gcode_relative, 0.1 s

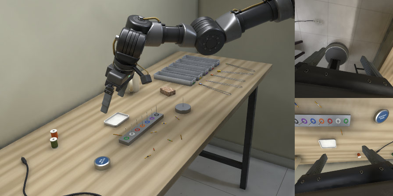R 600 -686 131, 12 -36 -93, 95 32 0, 110. L 510 -53 223, 0 0 -100, 0 -100 0, 110. Camera 1218 -20 562, -69 -58 -43, -63 78 -5

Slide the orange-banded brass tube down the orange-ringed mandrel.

T1 G91 G1 X0.2 Y-0.1 Z-5.3 A0.0 B0.1 C0.5 S70.0
